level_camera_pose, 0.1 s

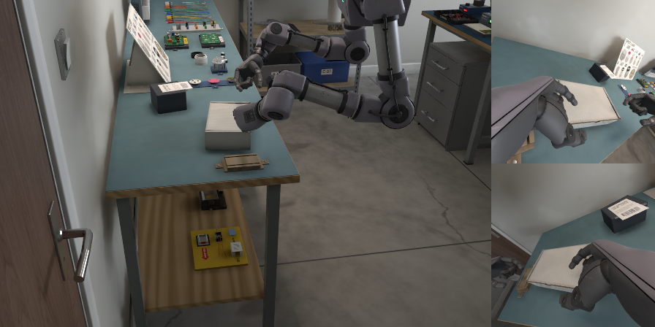R 17 650 1636, 19 50 -85, -96 26 -6, 32, tips 15 14 124, 23 79 125, 5 44 74, -11 40 66, -27 38 59. L 19 649 1407, 17 50 85, 96 -26 -4, 32, tips 15 -14 124, 23 -79 126, 5 -44 74, -11 -40 66, -27 -38 59. Base. Camera 771, 0 51 86, 100 0 0
R504662659519550415404526494032t500500500i500500500m500500500r500500500l500500500 L505662602517550585596474496032t500500500i500500500m500500500r500500500l500500500 B500500500

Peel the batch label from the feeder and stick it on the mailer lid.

R504662659519550415404526494035t500497501i501504501m500500505 Li500501500r500500501
